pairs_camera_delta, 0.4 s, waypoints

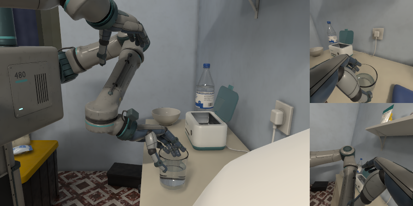R -89 -136 603, -10 61 79, 62 -58 53, 93, tips 15 -10 122, 21 103 119, 4 105 123, -13 105 119, -28 101 98. L 46 150 643, 56 83 -7, -58 33 -75, 74, tips 14 -6 123, 21 -99 120, 4 -90 123, -12 -91 120, -28 -91 104. Camera 412, 1 -97 -25

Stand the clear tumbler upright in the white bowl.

R: position x=+0 y=+0 z=+1 | L: position x=+50 y=-84 z=+103 rotation rx=-1.0 ry=-1.9 rz=-0.8 grip=-15 thumb thumb_x=+7 thumb_y=-46 thumb_z=-13 index index_x=-2 index_y=+21 index_z=+3 middle middle_x=+0 middle_y=+15 middle_z=-1 ring ring_x=+0 ring_y=+0 ring_z=+0 little little_x=+0 little_y=+0 little_z=+0
